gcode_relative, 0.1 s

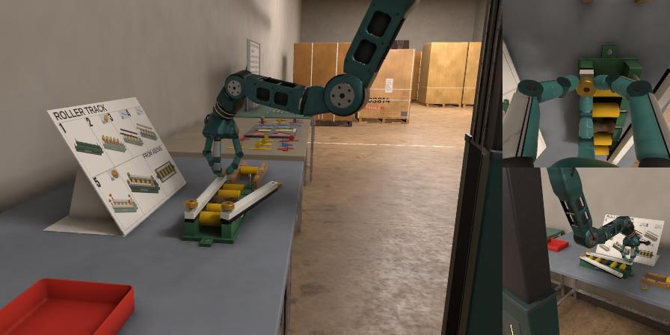R 531 -83 79, 0 0 -100, -92 38 0, 21, tips 0 -20 151, 17 10 150, -16 9 151. Base. Camera 144 941 349, 27 -93 -23, -96 -28 0

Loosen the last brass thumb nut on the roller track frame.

G91 G1 X0.2 Y-0.8 Z0.9 A0.0 B-0.1 C-0.9 S6.9
M100 (thumb) 0.0 -4.3 2.8
M100 (index) 5.9 2.9 3.9
M100 (middle) -5.7 3.8 4.2
